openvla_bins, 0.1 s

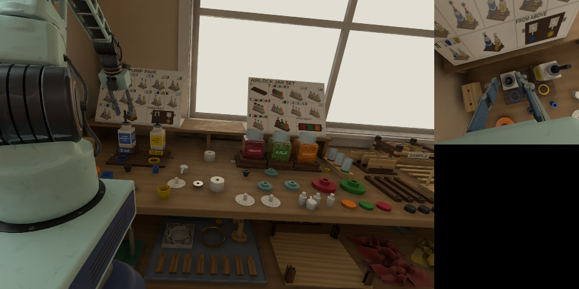R -406 -148 930, -8 71 70, 100 6 5, 47. Base. Camera 1289, 8 -93 -35

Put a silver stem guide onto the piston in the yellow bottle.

128 128 128 128 128 128 100 128 128 128
